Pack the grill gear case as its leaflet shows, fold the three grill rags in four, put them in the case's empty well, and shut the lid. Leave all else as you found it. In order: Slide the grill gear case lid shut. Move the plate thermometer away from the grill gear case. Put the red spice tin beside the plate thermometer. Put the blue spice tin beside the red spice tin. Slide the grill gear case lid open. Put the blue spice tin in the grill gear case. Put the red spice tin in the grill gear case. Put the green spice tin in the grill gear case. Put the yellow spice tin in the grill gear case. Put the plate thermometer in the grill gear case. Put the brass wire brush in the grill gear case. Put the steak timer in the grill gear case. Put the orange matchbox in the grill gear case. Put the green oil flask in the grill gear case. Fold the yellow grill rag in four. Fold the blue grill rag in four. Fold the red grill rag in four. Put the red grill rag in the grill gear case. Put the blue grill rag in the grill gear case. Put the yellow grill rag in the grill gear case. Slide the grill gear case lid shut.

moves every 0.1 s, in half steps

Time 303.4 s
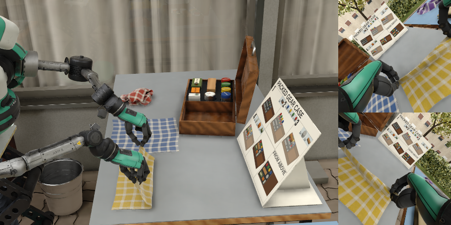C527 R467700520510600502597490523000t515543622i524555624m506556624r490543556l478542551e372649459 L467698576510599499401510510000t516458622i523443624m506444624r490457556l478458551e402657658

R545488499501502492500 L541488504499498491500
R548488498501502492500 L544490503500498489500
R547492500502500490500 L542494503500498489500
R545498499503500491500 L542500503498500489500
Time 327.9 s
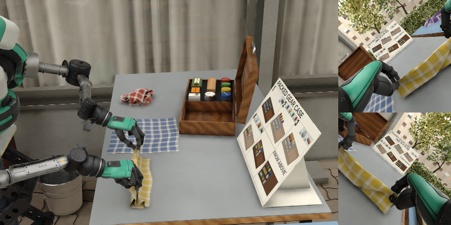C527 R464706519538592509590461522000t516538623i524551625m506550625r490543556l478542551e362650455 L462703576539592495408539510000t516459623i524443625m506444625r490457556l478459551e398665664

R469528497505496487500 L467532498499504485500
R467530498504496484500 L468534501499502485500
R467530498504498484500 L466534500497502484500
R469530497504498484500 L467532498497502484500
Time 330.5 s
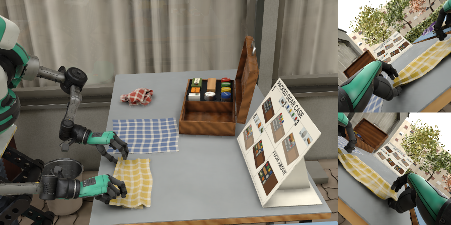C527 R449716518555582515579443522029t515525624i524569625m507569625r490540566l479539560e353648453 L447714575557582492419558512029t515475625i524432625m506431625r490460566l478460559e391675667

R468494499m500502500 L467494498t500502500i500498500m500498500l501501501
R471488504499500504500t500496500i500504500m500504500 L473488503500500504500t500504500i500496500m500496500e500494506
R478480509497500508500i500502500m500503500 L481476510501500509500t500502500i500498500m500498500e504484512
R491464514495500513500t500495500i500505500m500505500 L491462518503500516500t500505500i500495500m500495500e506474519
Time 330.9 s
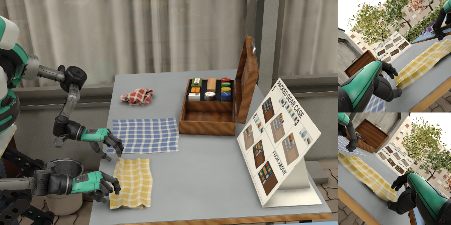C527 R444713519552584514581446523036t515521624i524572625m507573625r490540566l479539560e350643452 L441710576554584492417554512036t515478624i524428625m506428625r490460566l479461560e391674668

R500456523496500518500t500497500i500502500m500502500 L500456523503500520500t500502500i500498500m500498500e504468525
R507450534494500521500t500495500i500505500m500505500 L508452531502500524500t500506500i500494500m500494500
R510452542494500521500t500498500i500502500m500502500 L511454540502500524500t500502500i500498500m500498500
R514462554494500521500t500495500i500505500m500505500 L516464555502498522500t500506500i500495500m500495500
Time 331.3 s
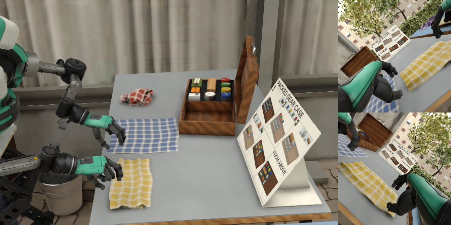C527 R445703526540591510588459524045t515517624i524577625m507577625r490540566l479539560e351643452 L442701584540592494409540513045t514483625i524423625m506423625r490460566l479461560e391667674

R516472566495502519500t500498500i500502500m500502500 L520474567503498520500t500502500i500499500m500499500
R519486577496502518500t500496500i500504500m500504500 L525486577503498516500t501504500i500496500m500496500e469462557
R523494583497502514500i500502500m500502500e585566540 L528494587501498513500t501502500i500498500m500498500e461464560
R527498589497502514500t500497500i500503500m500503500 L529498594501496513500t500503500i500497500m500497500e453466557
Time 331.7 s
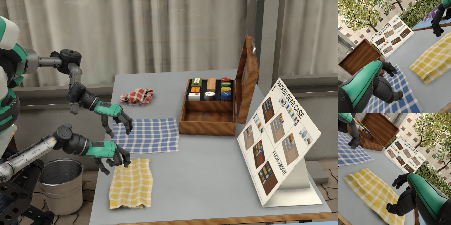C527 R449701541529596508592470524052t515513624i524580625m507581625r490540566l479539560e365655458 L447699600529596496405530512052t515487625i524420625m506420625r490460566l479461560e384660686

R527498595497504514500 L531500596501496515500t500502500e451470552
R528498598497504514500t500498500i500502500m500502500 L530498598501496515500t500503500i500497500m500498500e450468548
R528498598497504514500t500498500i500502500m500502500 L531500601501498513500m500498500e453472542
R528496598495502513500t500498500i500502500 L532500599501498513500t500502500i500498500m500498500e457474535
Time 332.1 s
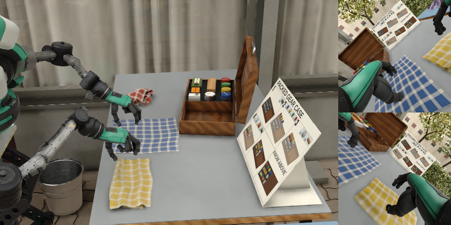C527 R455701561518598505596481522057t515511624i524583625m507583625r490540566l479539560e385666473 L453700620519598497402520510057t515489625i524417625m507417625r490460566l479461560e374653696

R529498596495502513500t500498500i500502500m500502500 L532500599501496513500t500502500i500498500m500498500e462476527
R526500591498504512500t500498500 L529498594501496513500m500498500
R525500582498504510500i500502500m500502500 L526500586501496513500
R521506571498504510500i500501500 L522506574500496511500t500501500i500499500
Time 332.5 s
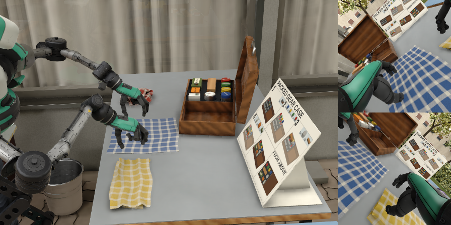C527 R460701579510600502597490520061t515509624i524585625m507585625r490540566l479539560e399670492 L458700639510600499401510508061t515491625i524416625m507415625r490460566l479461560e368649700

R520508563497502508500 L521510565501496509500
R516516555498504506500 L519514558502496507500
R516518550500504506500 L517518553502494507500
R515522546500506506500 L516522549500494504500
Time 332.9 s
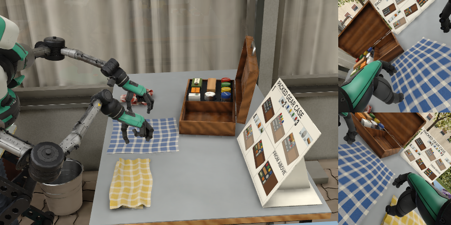C527 R463705590504600501598496518061t515509624i524585625m507585625r490540566l479539560e404671506 L462703651504600499400504504061t515491625i524415625m507415625r490460566l479461560e366649701

R514522543 L514524543500492504500
R511520534499504502500 L512520536500494504500
R508514524 L508514524501496503500
R504506512 L504506512
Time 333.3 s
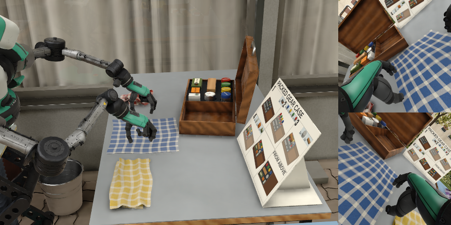C527 R466709597502600500599498516061t515509624i524585625m507585625r490540566l479539560e406672515 L464707658502600500400502501061t515491625i524415625m507415625r490460566l479461560e366650701

R500500504
hold
hold
R501512503501504503500t500499500i500501500 L502512501499498502500t500501500m500499500
R502526505501506503500t500498500m499501500 L504526501i500499500
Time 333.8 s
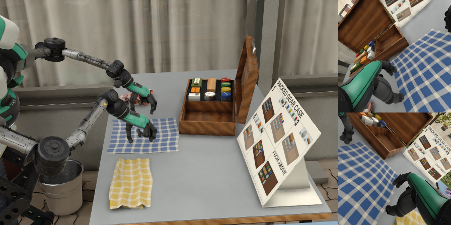C527 R466710597501600500599499514062t515509624i524585625m507585625r490540566l479539560e406672516 L465709658501600500400501500062t515492625i524415625m507415625r490460566l479461560e366650701

R502536505499508502500 L503538503
R502538505500508500500m500501500 L503540503500498500500
R502534507500508500500e498508510 L501534503e508504496
R500528504500506500500e499504508 L502526501502498501500
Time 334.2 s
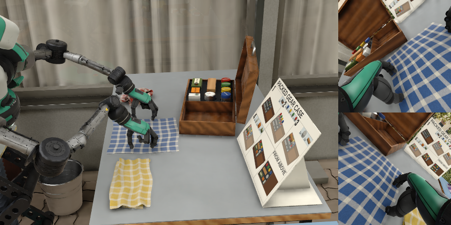C527 R466718599501600500600499508064t515507624i524586625m506586625r490540566l479539560e405675518 L465716658501600500400501499063t515492625i524414625m507414625r490460566l479461560e367652700

R502514501 L501512503
R500504500 L500504500
hold
hold
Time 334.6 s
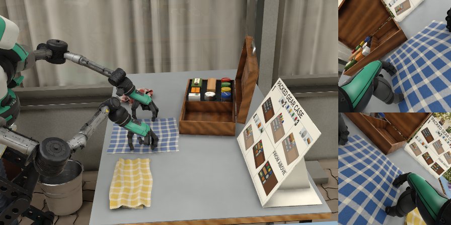C527 R466719599501600500600499508064t515507624i524586625m507586625r490540566l479539560e405675519 L466717659501600500400501498063t515492625i524414625m507414625r490460566l479461560e368652700

L500500500
R500502500 L500502500
R500504500 L500504500
R500506500 L498506499
R500506500 L498506499
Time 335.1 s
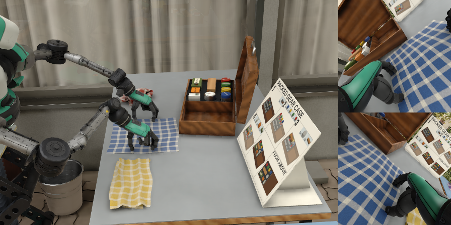C527 R466719599501600500600499508064t515507624i524586625m507586625r490540566l479539560e405675519 L466718659501600500400501499063t515492625i524414625m507415625r490460566l479461560e368652700

R500506500 L498508499m500499500
R500508500t501500500 L500508500499500502500
hold
L500506500t501501500
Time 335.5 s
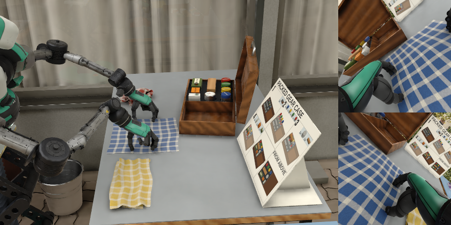C527 R466720599501600501600499508064t514507624i524586625m507586625r490540566l479539560e404675519 L466718659501600500400501498063t515492625i524414625m506414625r490460566l479461560e368652699

R500506500 Lm500499501
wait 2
Rt501506500i500494500m500494500 Lt500495500i500506500m500505501
Rt501512500i500488500m500489500 Lt500489500i500512500m500511500
Rt501513500i500488500m500488500 Lt500488500i500512500m500512500
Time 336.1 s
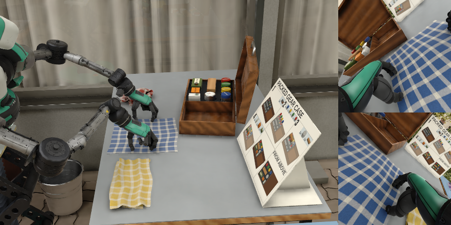C527 R466719599501600500600499508052t515511624i524578625m507579625r490540566l479539560e405675519 L466718658501600500400501499051t515487625i524422625m506420625r490460566l479461560e368652699

Rt500512500i500488500m500488500 Lt500489500i500512500m500512500
R501506498t500511500i500495500m500495500 Lt501490500i500505500m500505500
R501504498t500509500i500495500m500495500 Lt501492500i500505500m500505500
Rt500501500i500499500m500499500 Lt501496500m500504500
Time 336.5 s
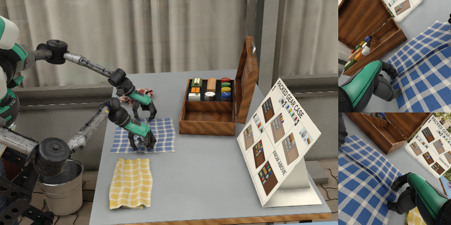C527 R466719599501600500600499508033t515522624i524569625m507571625r490540566l479539560e404675519 L466718658501600500400501499034t514478625i524430625m506429625r490460566l479461560e368652699

R503506499t501504499i500495499m500495499r500500498l500500498 Lt501500500i500501500m500501500
Rt501505499i499495499m500495499r500500497l501500497 L499506502t501494499i500503500m500502500r500500499l500500499
Lt501491498i499504499m500503499r500500497l500500497
Ri500497500r500500497l501501497 Ll501500497
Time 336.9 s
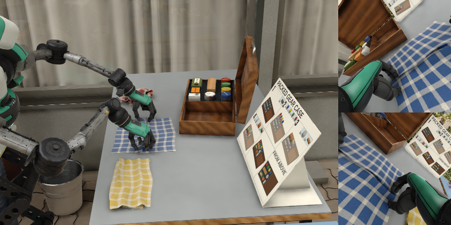C527 R466720599501600500600499508025t515525624i523564624m507566624r490540563l479539557e404675519 L466718658501600500400501499025t515472624i524433625m506432625r490460564l479461558e368652699

R500504500t500504500i500498500m500498500r500500497 Li499504499m500503499r500500497
Ri500498500l500500498 Lr500500497l501499497
Rt500504500i500498500m500498500r500500497l500500498 Li500502500
Rt500499501i500505501m500504501r500500502l500499502 Lt500499500r500500497
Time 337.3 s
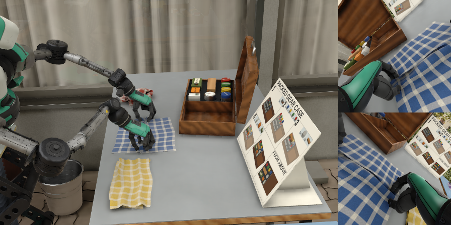C527 R466720599501600500600499508020t515528624i523562625m507564624r490540560l479540554e404675519 L466718658501600500400501499021t516470623i523435625m506434624r490460561l479460555e368652699

Rt500498501 Lt500500501r500499498l500499498
R500500500t500497501 L500500500500500500500t500501501m500500501l500499499
Rr500500502l500500502
Rt499497500r500500502l500500502 Lt500499500m500501500l500500501
R500502500t499497500r500500502 Li500501500r500500501
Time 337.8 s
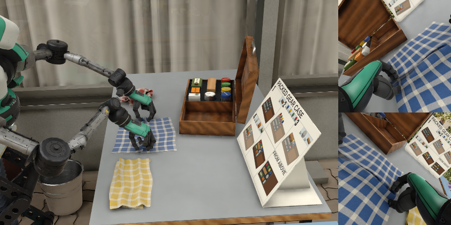C527 R466719599501600500600499508027t515526624i523568625m507568625r490540564l478539558e404675519 L466718658501600500400501499020t515470624i523436625m506434625r490459560l479459554e368652700

Rr500500502l500500502 Lm500501500
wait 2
Rt500498501 L502502501r500500501l500501501
Lt500501500
R500504500 L500504500r500500502l501501502
R500504500
Lr500500502l501500502
Lt500502501
Lm500499501l500500501
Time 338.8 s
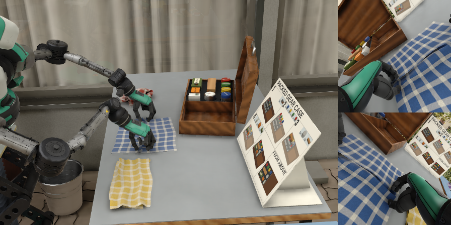C527 R466719599501600500600499508028t515525625i523568625m507568625r490540566l478539560e404675519 L466718658501600500400501499020t515470624i523437625m506435625r490459564l479461557e368652699

Lr500500501
Ll500500501
Lt500501500
Rt500499500i500499500
Rt500505500i500495500m500495500 Lt500497499i500502500m500502499
Lt500495499i500503500r500500497l500500498
Rt500506500i500495500 Lm500503499
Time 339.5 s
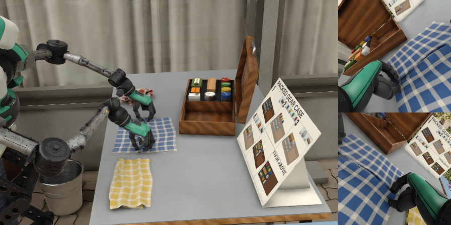C527 R466719599501600500600499508021t515528625i523563625m507564625r490540566l478539560e404675519 L466718658501600500400501499016t515468623i523438625m506437624r490459563l479461557e368652699

Rt500506500i500495500m500495500 Lt500496499l501500498
Rt500506500i500495500m500495500 L500506500t500497500i500502500r500500497l501499498
Rt500506500i500495500m500495500 Li500502500m500501500l501499498
Rt500506500i500494500m500495500 Lt500498500r500500497l500500498
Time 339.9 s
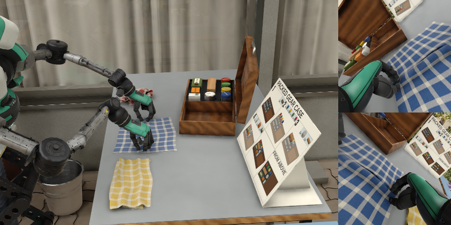C527 R466719599501600500600499508010t515533625i523558626m507559625r490540566l478539560e404675519 L466718658501600500400501499011t515465623i523440625m506439624r490459560l479460555e368652699

Rt500507499i500494500m500495500 Lt500498499i500502499m500502500r499499498l500500498
R503502499t500507499i500494500m500495500 L500504500t500497499i500503499
Rt500507499i500494499m500495500 Li500502500r499499499
R500504500i500493499m500494500 L500504500r500499499l500499499
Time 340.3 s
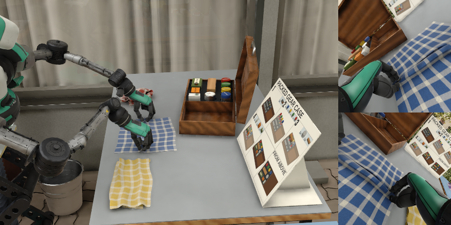C527 R466719599501600500600499508001t515538625i524552626m507554626r490540566l478539560e405675519 L466718658501600500400501499006t515462622i523442624m506440624r490458558l479460553e368653699

R500504500t500506500m500494500
Rt500504499i499497499m499498499 Li500501500m500501500
Rt501510497i498496499m499496498r500500499l501500499
R498504499t501513496i498494498m499494497r500500497l501500497
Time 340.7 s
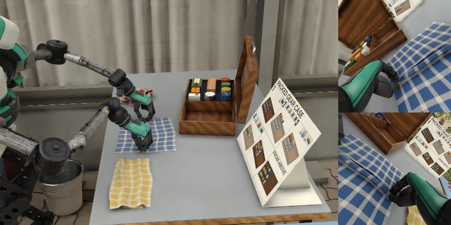C527 R466719599501600500600499508000t515538626i524551626m506553626r490540566l479539559e405675519 L466718658501600500400501499006t515462622i523443624m506441624r490458558l478459552e368653699

Lt500499500i500501500
Rr500500497
R500504500r500500497l500500498
Rl500500498 Li500501500m500501500
Rr500500497l500501498 Lt500499500
Rl501501498
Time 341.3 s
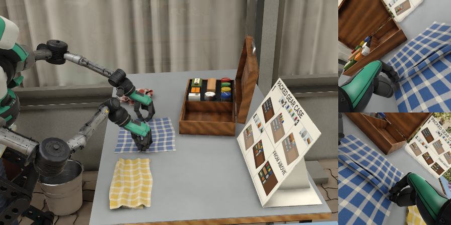C527 R466719599501600500600499508000t515538626i525551626m506553626r490540560l479540555e404675519 L466718658501600500400501499004t515462623i523443624m506442624r490458558l478459552e368653699

Rr500501498l500501498 Li500501500
Rr500501498l500501498 Lt500498500m500501500
Rt501517494i497492497m499492496 Lt501494498i499504499m500503499
Rt502520493i497491496m499491495r499501498l500501498 Lt501491498i499505499m500504499r500499499l500500499
R500502500 Lt501491497
L499502502i499505498m500504499
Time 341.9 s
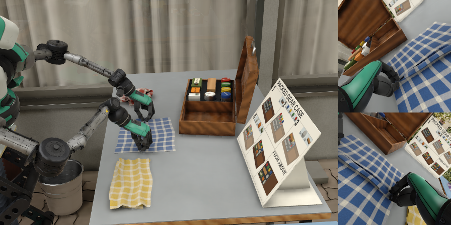C527 R466719599501600500600499508000t515539625i525551626m506553626r490541557l478542552e404675519 L466718658501600500400501499000t516459623i523444625m506444624r490457557l478459552e368652699

Rr500501499 Lt501492497i499506498r500500499l500499499
hold
Rr500501499 Lm499504498
Rr500501499 L498504499
hold
L498502499
R500494500 L500494500
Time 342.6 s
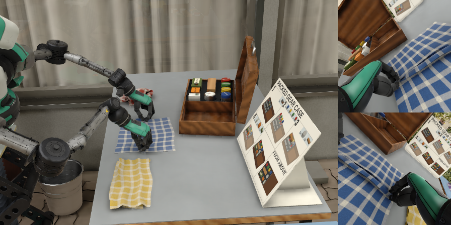C527 R466719599501600500600499508000t516539625i525551626m506553626r490543556l478542551e404675519 L466718658501600500400501499000t516459622i523445625m506444624r490457556l478458551e368652699

R500484500 L500486500
R503478499 L500478500
R501474498 L500474500m500503499
R503470499 L502470501
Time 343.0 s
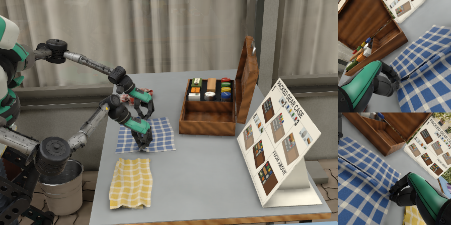C527 R466716599501600500600499508000t516539625i525551626m506552626r490543556l478542551e405674519 L466714658501600500400501499000t516458622i523445625m506446623r490457556l478458551e368651700

R506462500500498500500 L506464502
R508454501501496498500 L508454501501502498500
R510448502 L511448500
R511444500501498498500 L511444500499502497500
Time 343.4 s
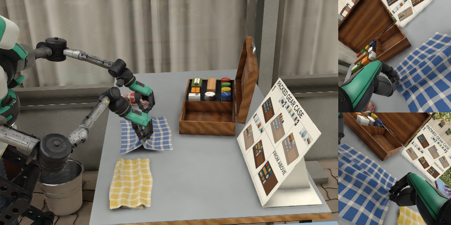C527 R468707599502600501600498509000t516539625i525551626m506552626r490543556l478542551e407671519 L467706659502600500400502499000t516458622i523445625m506446623r490457556l478458551e368649700

R511442500499498497500 L513442500499504497500
R511444500499496497500e513472500 L510442502
R513444500501496498500e513470500 L511442500501502498500
R513446499501496498500 L511446500501502498500
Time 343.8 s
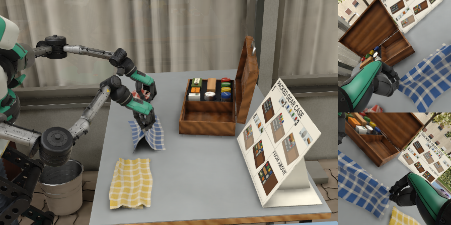C527 R471695599503600501599497512000t516539625i525551626m506552626r490543556l478542551e409666520 L470694659503600500400503501000t516458622i523445625m506446623r490457556l478458551e368647700

R511446500 L513446500499502497500
R506456500501498498500 L508458501
R504468500 L506468500
R503484499 L502484501
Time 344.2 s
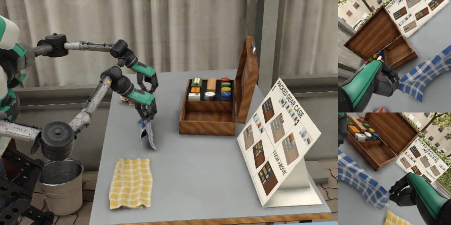C527 R472686599504600501599495513000t516539625i525551626m506552626r490543556l478542551e410662520 L472685659504600499400504502000t516458622i523445625m506446623r490457556l478458551e370645700

R503494499
L500500500
hold
L500498500501500498500
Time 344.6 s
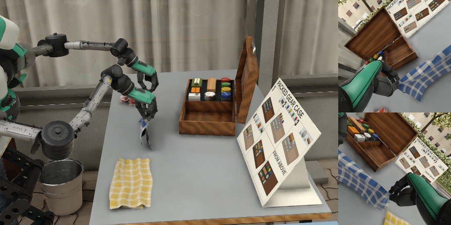C527 R473686599504600501599495513000t516539625i525551626m506552626r490543556l478542551e411661520 L472684659504600499400504502000t516458622i523445625m506446623r490457556l478458551e370645700

Le497494501
hold
hold
hold
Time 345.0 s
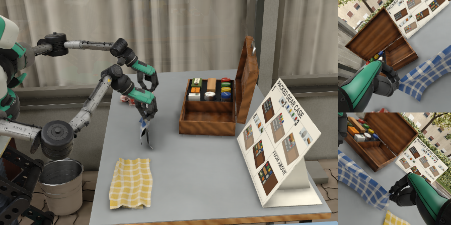C527 R473686599504600501599495513000t516539625i525551626m506552626r490543556l478542551e410661520 L472684659505600500400505502000t516458622i523445625m506446623r490457556l478458551e370644700

hold
hold
hold
R487508500500498496500 L487508500500502496500
